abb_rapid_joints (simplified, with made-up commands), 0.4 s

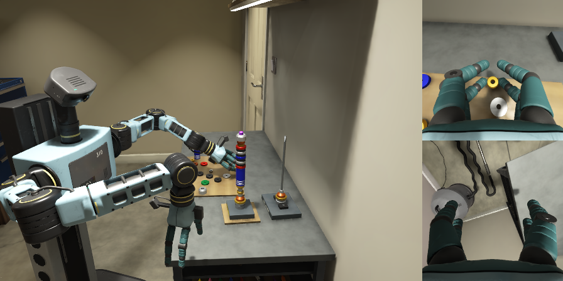R joints 108 35 -96 81 -76 97 136, 529 -172 108, 0 0 -100, 0 100 0, 112, tips 19 -66 131, 19 66 131, -19 66 131, -19 -66 131. L joints 86 91 -92 126 -147 61 -15, 526 433 61, 76 32 -56, 39 -92 0, 11, tips 19 15 130, 19 -13 129, -19 -18 131, -19 18 131. Torso joints 489. Base. Camera 810 -774 658, -30 88 -36, 95 31 -2
T_ROB_R: MoveAbsJ [107.8,35.4,-95.8,81.5,-76.3,96.6,136.2], v10, fine, tool0;
T_ROB_R: g_MoveTo 111.7;
T_ROB_R: Set_thumb [18.6,-65.8,131.2];
T_ROB_R: Set_index [18.6,65.7,131.2];
T_ROB_R: Set_middle [-18.6,65.7,131.2];
T_ROB_R: Set_ring [-18.6,-65.7,131.2];
T_ROB_L: MoveAbsJ [86.0,91.4,-92.2,126.2,-147.0,60.7,-15.0], v10, fine, tool0;
T_ROB_L: g_MoveTo 11.4;
T_ROB_L: Set_thumb [18.6,14.6,130.0];
T_ROB_L: Set_index [18.6,-13.0,129.4];
T_ROB_L: Set_middle [-18.6,-17.5,130.8];
T_ROB_L: Set_ring [-18.6,18.5,131.2];
Set_torso [489.1];
Set_base [0.0,0.0,0.0];

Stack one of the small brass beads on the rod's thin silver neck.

T_ROB_R: MoveAbsJ [107.9,35.4,-95.9,81.6,-76.3,96.5,136.2], v10, fine, tool0;
T_ROB_L: MoveAbsJ [98.3,80.0,-88.4,117.2,-130.7,65.0,-30.0], v300, fine, tool0;
T_ROB_L: Set_thumb [18.6,14.5,129.6];
T_ROB_L: Set_index [18.6,-13.4,129.3];
T_ROB_L: Set_middle [-18.6,-12.6,129.2];
T_ROB_L: Set_ring [-18.6,12.8,129.5];
Set_base [-0.1,0.1,0.0];
